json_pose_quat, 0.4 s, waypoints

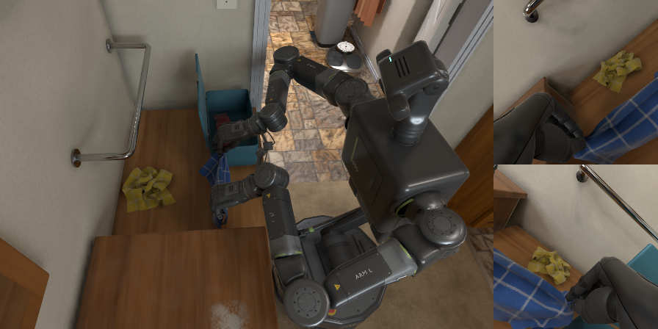R 460 -259 161, 35 -5 -94, 93 -13 35, 0, tips 9 47 123, 21 51 126, 4 52 127, -12 47 122, -28 49 109. L 495 -54 162, 16 -4 -99, -97 20 -17, 0, tips 14 -39 125, 17 -53 126, 2 -48 126, -13 -47 121, -28 -49 109. Base. Camera 551 433 1021, -15 -58 -80, -98 21 3
{"right": {"position": [0.460, -0.259, 0.161], "rotation": [0.137, 0.742, 0.646, 0.116], "gripper": 0.000, "thumb": [0.009, 0.047, 0.123], "index": [0.021, 0.051, 0.126], "middle": [0.004, 0.052, 0.127], "ring": [-0.012, 0.047, 0.122], "little": [-0.028, 0.049, 0.109]}, "left": {"position": [0.495, -0.054, 0.162], "rotation": [0.052, -0.629, 0.773, -0.066], "gripper": 0.000, "thumb": [0.014, -0.039, 0.125], "index": [0.017, -0.053, 0.126], "middle": [0.002, -0.048, 0.126], "ring": [-0.013, -0.047, 0.121], "little": [-0.028, -0.049, 0.109]}, "base": [0.000, 0.000, 0.000]}

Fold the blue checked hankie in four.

{"right": {"position": [0.459, -0.255, 0.137], "rotation": [0.196, 0.740, 0.624, 0.156], "thumb": [0.018, 0.070, 0.112], "index": [0.020, 0.036, 0.119], "middle": [0.005, 0.041, 0.121], "ring": [-0.012, 0.048, 0.122], "little": [-0.027, 0.049, 0.109]}, "left": {"position": [0.493, -0.056, 0.138], "rotation": [0.073, -0.639, 0.762, -0.078], "thumb": [0.018, -0.067, 0.112], "index": [0.019, -0.037, 0.119], "middle": [0.004, -0.040, 0.121]}}
